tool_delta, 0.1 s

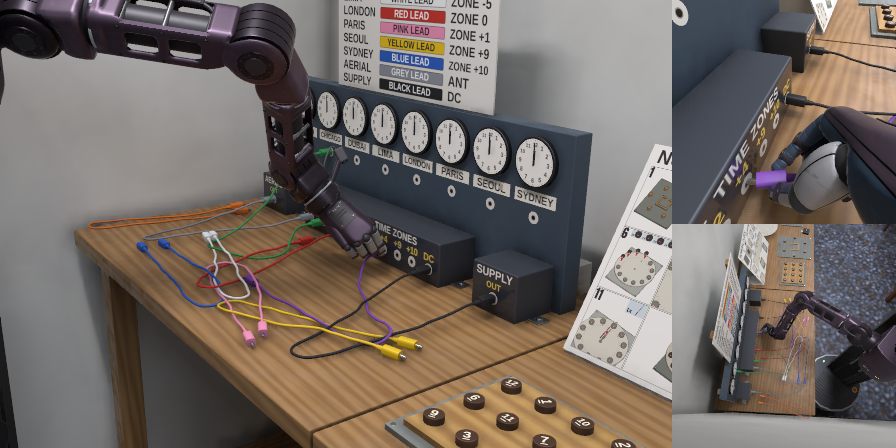R 67 458 1280, 43 78 46, 55 18 -82, 2, tips 7 29 104, 15 49 106, 5 38 54, -9 36 48, -19 35 43. Base. Camera 492, 0 31 95, 100 0 0

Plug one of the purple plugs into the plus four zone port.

R503499503500500500498t503507499i501492498m500500501r500500500l501499501 B500500500
